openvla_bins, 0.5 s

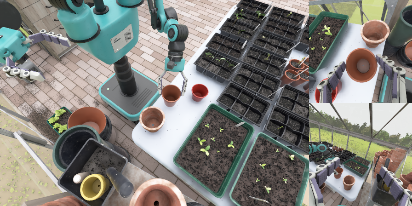R -258 -116 385, 97 25 -2, -23 85 -48, 116. L 81 -50 701, -5 90 44, -99 -9 7, 94. Camera 1493, -2 -47 -88

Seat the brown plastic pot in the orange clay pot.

128 128 128 128 128 128 255 87 150 62 128 131 133 201
